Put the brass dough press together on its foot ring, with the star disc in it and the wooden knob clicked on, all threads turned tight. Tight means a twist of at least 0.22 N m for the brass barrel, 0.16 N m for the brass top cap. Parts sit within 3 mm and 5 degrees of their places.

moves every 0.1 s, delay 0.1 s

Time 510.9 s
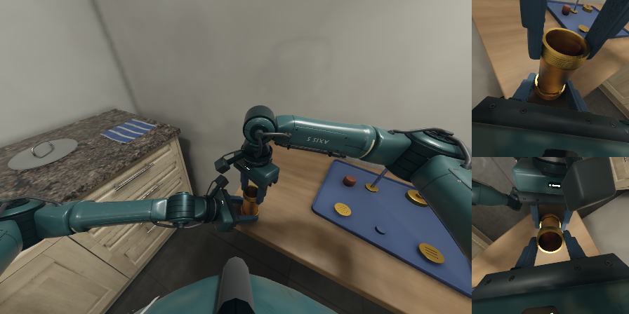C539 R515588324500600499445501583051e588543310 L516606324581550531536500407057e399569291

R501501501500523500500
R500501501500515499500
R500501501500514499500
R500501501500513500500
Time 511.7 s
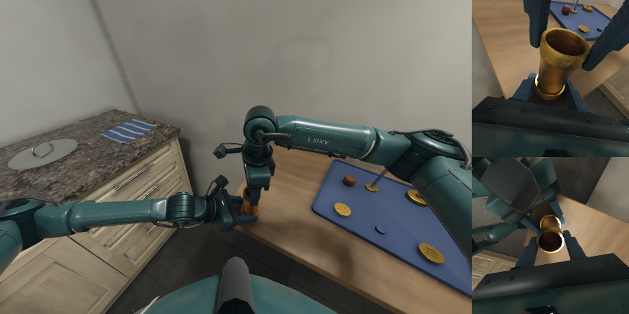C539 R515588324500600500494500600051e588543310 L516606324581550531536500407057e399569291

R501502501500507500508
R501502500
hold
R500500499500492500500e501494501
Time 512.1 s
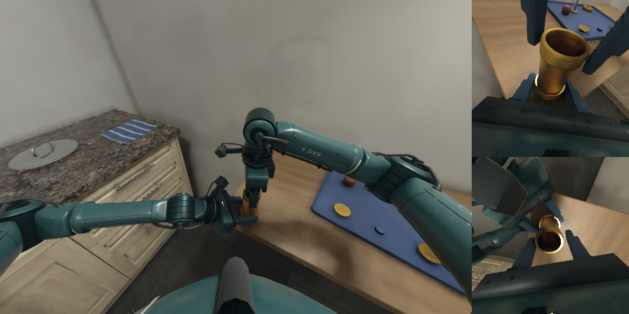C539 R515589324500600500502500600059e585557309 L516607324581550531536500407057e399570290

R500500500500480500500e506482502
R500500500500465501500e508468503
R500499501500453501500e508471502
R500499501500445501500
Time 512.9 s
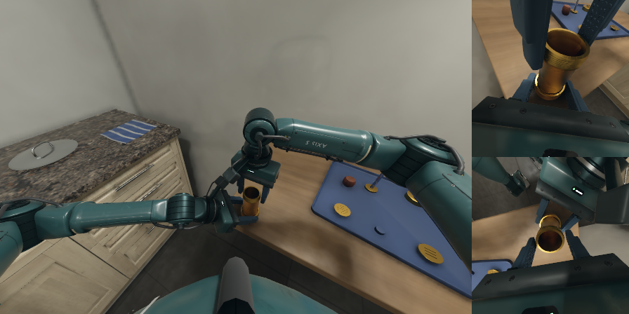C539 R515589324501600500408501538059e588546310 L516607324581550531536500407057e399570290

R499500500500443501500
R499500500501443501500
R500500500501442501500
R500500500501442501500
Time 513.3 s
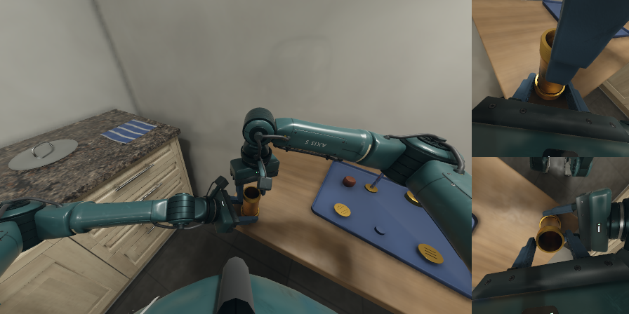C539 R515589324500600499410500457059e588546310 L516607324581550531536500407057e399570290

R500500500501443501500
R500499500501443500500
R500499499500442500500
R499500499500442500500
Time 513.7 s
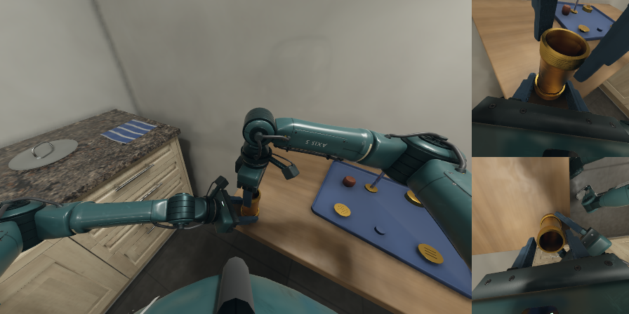C539 R515589324501600500471500404059e588545310 L516607324581550531536500407057e399570290

R500501500500442501500
R500500500500442501500
R501500499500443501500
R500500499501443501500
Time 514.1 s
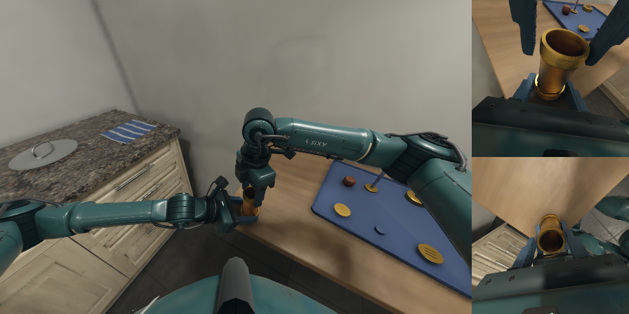C539 R515589324500600499552499415059e588545310 L516607324581550531536500407057e399570290

R501500499501442501500
R501500500500442500500
R501500500500442500500
R500500500500442501500
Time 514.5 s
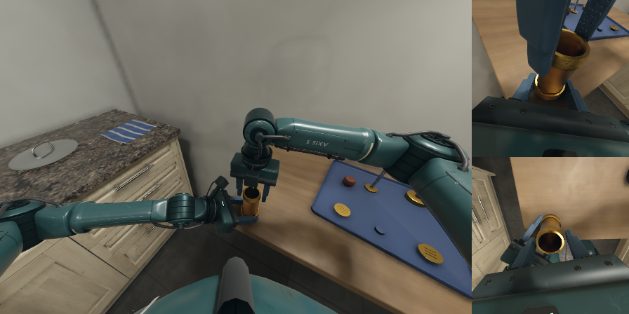C539 R515589324501600500598499482059e588544310 L516607324581550531536500407057e399570290

R500500500500443501500
R500500500501443501500
R500500500501442501500
R501500500501447500500
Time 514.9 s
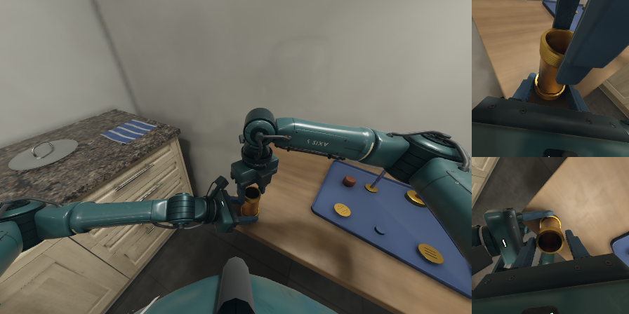C539 R515589324500600500580500561059e588544310 L516607324581550531536500407057e399570290

R500500500500458500500
R500500500500472500500
R500500500500487500500
hold
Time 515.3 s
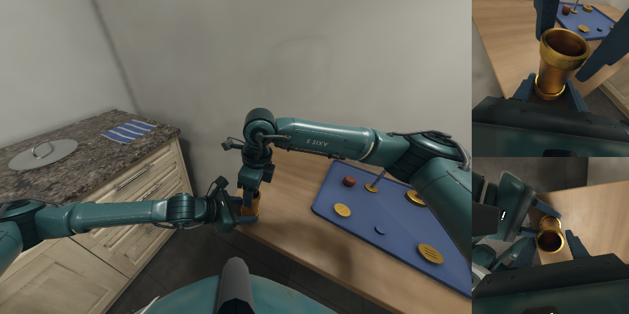C539 R515589324500600499537500593059e588544310 L516607324581550531536500407057e399570290

hold
R500500500500500500494
hold
hold
R500500500500500500494
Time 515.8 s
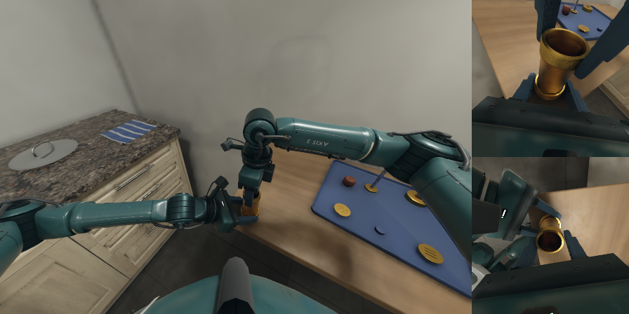C539 R515589324501600499536500593053e588544310 L516607324581550531536500407057e399570290

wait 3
R500500501500500500494
hold
hold
R500500500501514500500
R500500500500529500500
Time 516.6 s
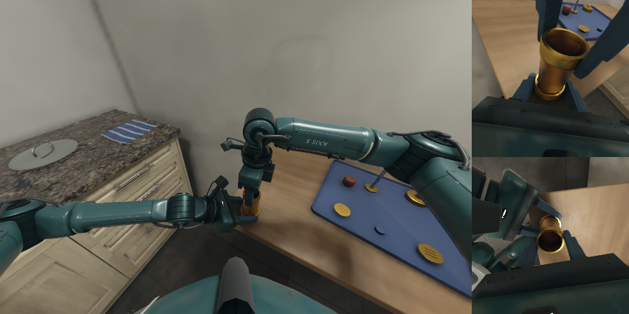C539 R515589324501600499536501593051e588544310 L516607324581550531536500407057e399570291

R500500500500543500500
R500500500500552499500
R500500500500556499500
R499500500500557499500
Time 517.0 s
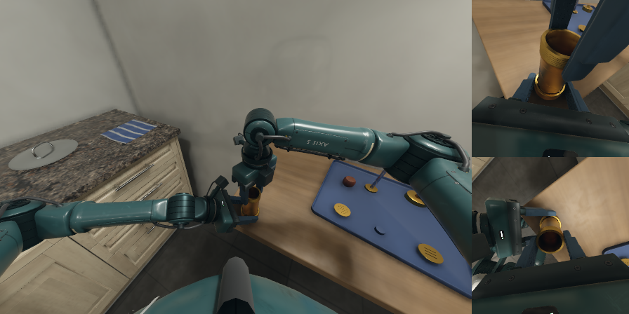C539 R515589324500600499581500559051e588544310 L516607324581550531536500407057e399570291

R500500500500558499500
R500500501500558500500e500498500
R500500501500558500500
R500500501499558499500
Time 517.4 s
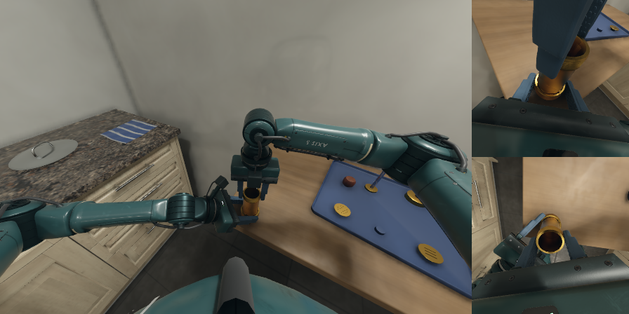C539 R515589324500600500598500480051e588545310 L516607324581550531536500407057e399570291

R499500501499558499500
R500500501500558499500
R500500500500557499500
R500500501500557500500
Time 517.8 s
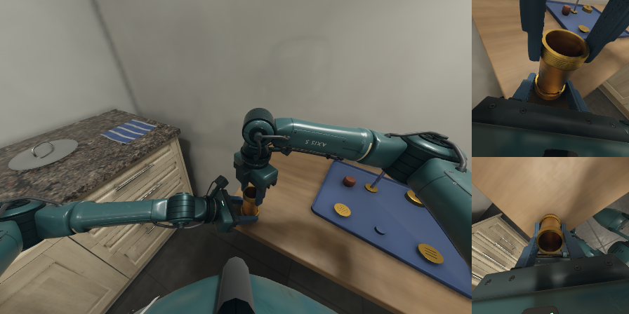C539 R515589324501600499550499414051e588545310 L516607324581550531536500407057e399569291

R500500501500558500500
R500500501499558499500
R500500501499558499500
R500500501500558499500
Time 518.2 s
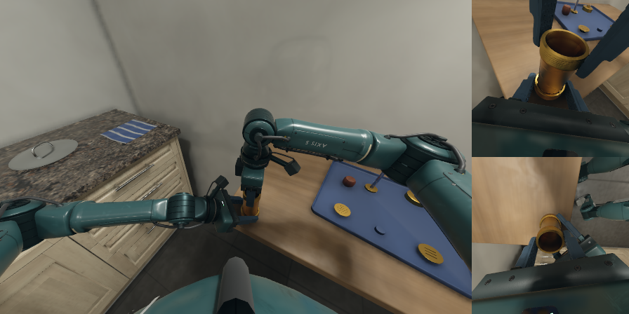C539 R515589324500600500470500405051e588546310 L516607324581550531536500407057e399569291

R500500500500558500500
R500500501500557500500
R500500501499558500500e500498500
R500500501499558500500
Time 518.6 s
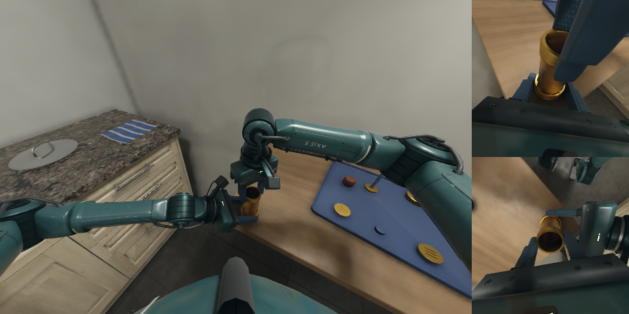C539 R515589324501600500409501458051e588546310 L516607324581550531536500407057e399569291

R500500500500558500500
R500500500500558500500
R500500500500558500500
R500500500499558500500
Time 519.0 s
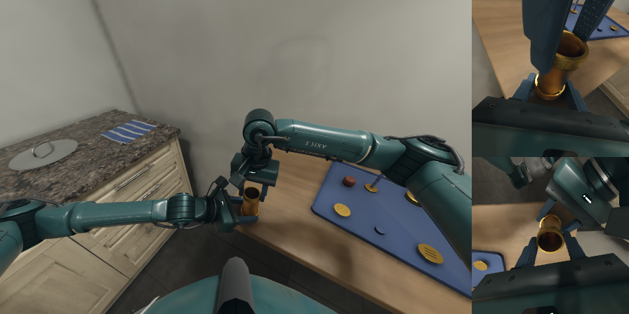C539 R515590324501600500408501540051e588546310 L516607324581550531536500407057e399570291

R500500500499557500500
R500500500500554499500
R500500500500539499500
R500499500500521500500
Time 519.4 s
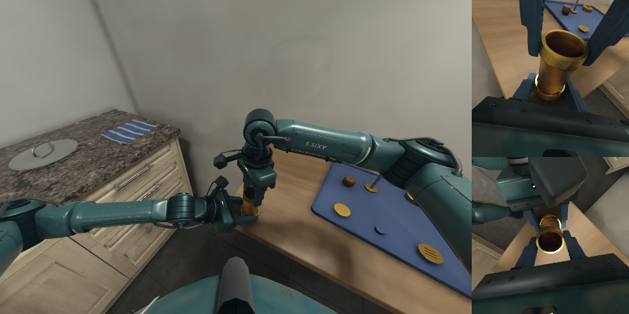C539 R515590324500600499467501594051e588548310 L516607324581550531536500407057e399570291

R500499500500512500500
R500499500500510500500
R499499500500509500500e498505500
R497499500501508500500e488538497
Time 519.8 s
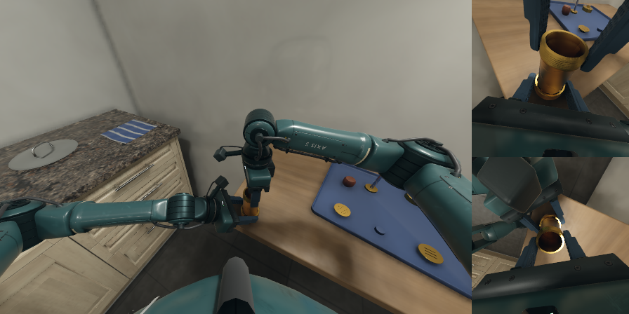C539 R515590324501600499491501600051e588548310 L516607324581550531536500407057e399570291

R499500500500508500510e480560492
R501500500500506500508e486544492
R502500500
R501500499500500500500
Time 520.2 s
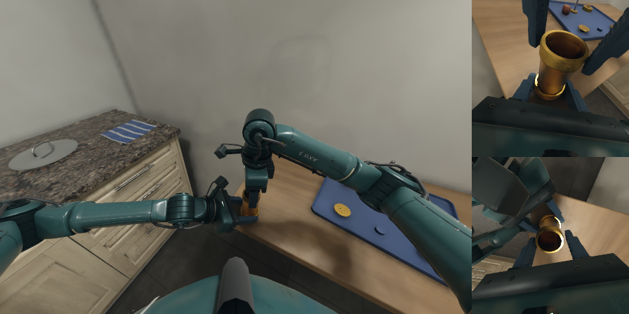C539 R515590324500600500502500600059e583564308 L516607324581550531536500407057e399570290

R500500500500494500500e503495501
R499500500500479500500e509477505
R499500500500463500500e514460507
R500500501500451501500e514458505
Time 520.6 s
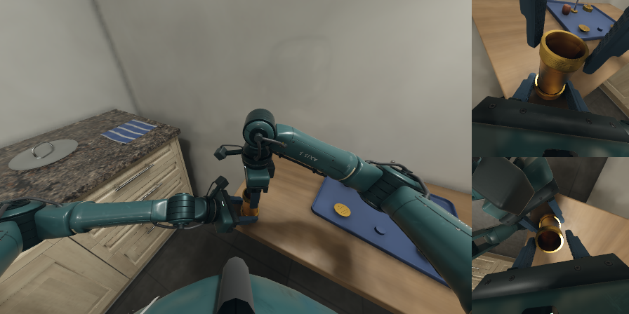C539 R515589324501600500489500599059e584561308 L516607324581550531536501407057e399570291

R501500501500445501500
R500500500500443501500
R499500500500442501500
R500499500500442501500
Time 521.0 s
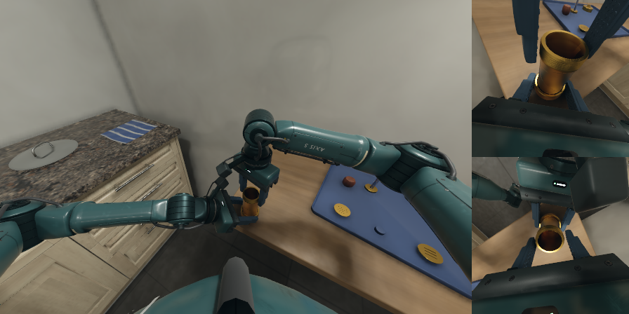C539 R515590324501600500424501565059e587550310 L516607324581550531536501407057e399570290

R500500500500445501500
R500500500501452501500
R500500500501463500500
R500500500500481500500
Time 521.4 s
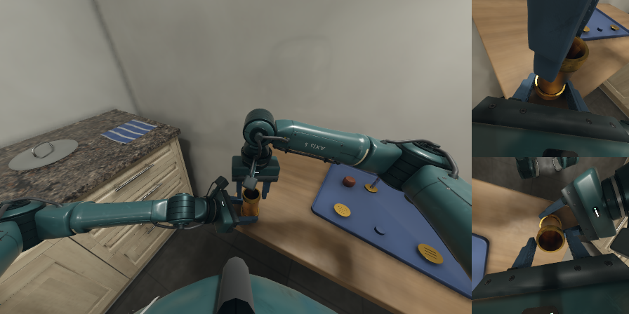C539 R515590324500600499400500492059e588549310 L516607324581550531536500407057e399570290

R499500500500494500500
hold
R500500500500500500494
hold
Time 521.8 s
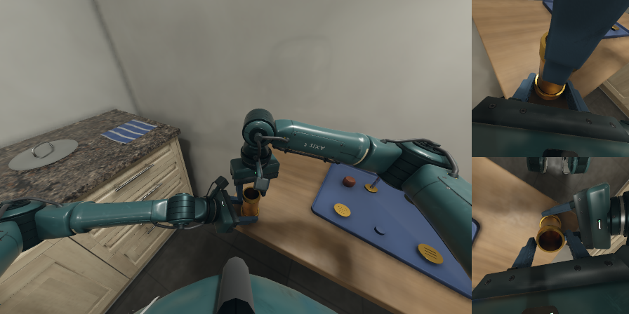C539 R515590324501600500403500474059e587548310 L516607324581550531536500407057e399570291

hold
R500500500500501500494
hold
R500500500500500500494
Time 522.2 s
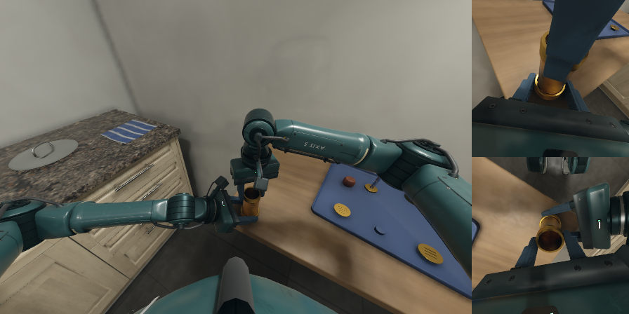C539 R515590324500600499403500475050e587548310 L516607324581550531536500407057e399570291

R500500500500504500500
R500500500500514500500
R501500500500528500500
R501500500500542500500
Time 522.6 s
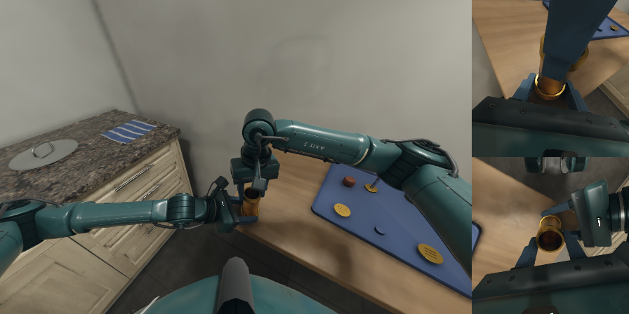C539 R515590324501600499401500484050e587549310 L516607324581550531536500407057e399570290

R501500500500551499500
R500500500500555499500
R500500500500551499500
R500500500500541500500
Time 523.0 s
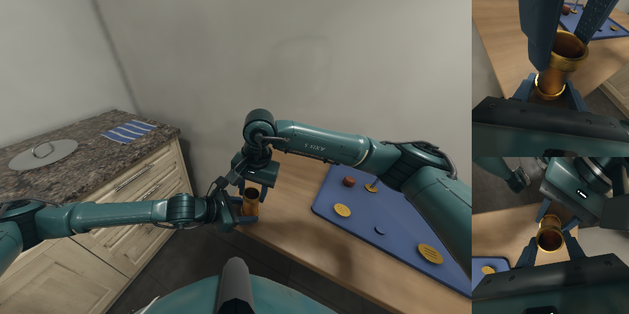C539 R515590324501600500413501550050e587550310 L516607324581550531536500407057e399570290

R500500500500533500500
R500500500499530500500
R499500500499525500500
R499500500500515500500
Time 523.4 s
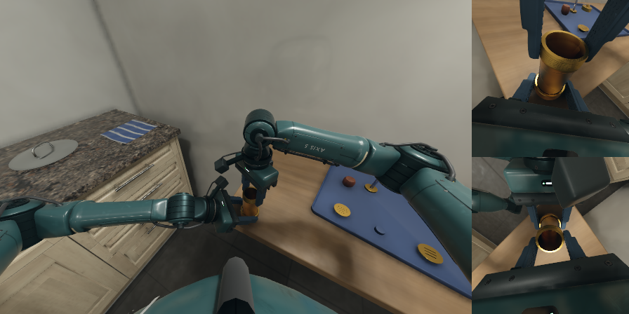C539 R515590324501600500449501586050e587551310 L516607324581550530535500406057e399569291

hold
hold
R500500501500501500511
hold
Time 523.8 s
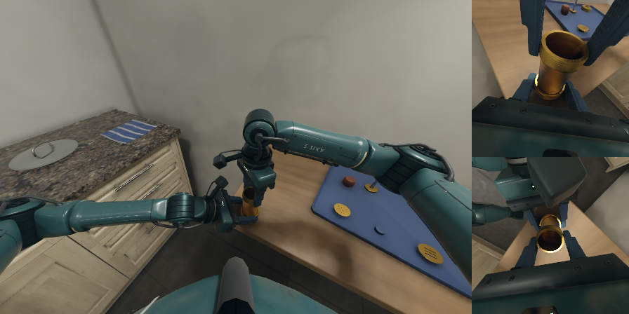C539 R515590324501600499460501592050e587551310 L516607324581550530535500406057e398569291

hold
hold
Re502497500
R500493500500499500500e503488501
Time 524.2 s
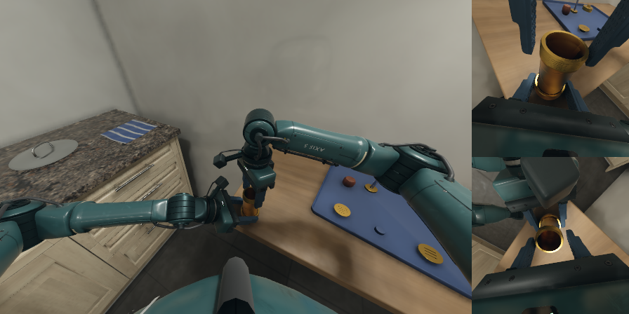C539 R515590324501600499461501592061e587551310 L516607324581550531536500407057e399570291

R502484500500497500475e502477502
R515480504500490500500e513479497
R533483508500482500500
R547487510500478501500
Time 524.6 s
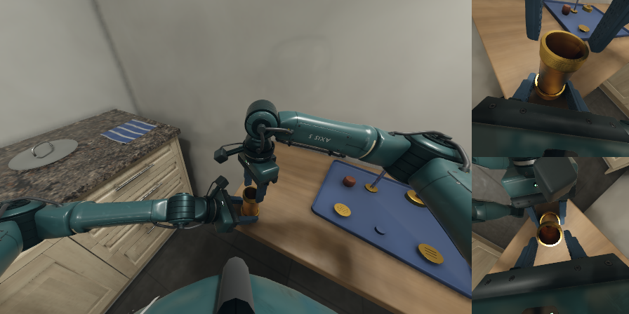C539 R518584325501600499455501589048e590544310 L516607324581550531536500407057e399570291

R553491511500477501500
R554492512501477500500
R553492512501476499500
R553491511500476500500
